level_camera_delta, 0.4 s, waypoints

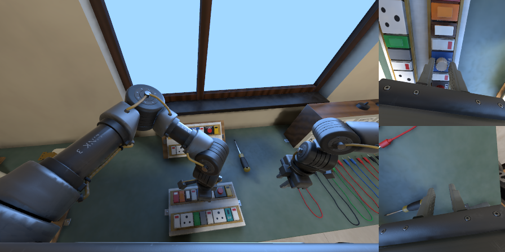R 386 582 215, 0 100 0, -7 0 -100, 30. L 57 630 185, 0 100 0, 6 0 100, 30. Base. Head 0 48. Camera 705, 0 74 67, 100 0 0

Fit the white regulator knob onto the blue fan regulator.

R500500500 L417441517500500500540 B500500500 E500500
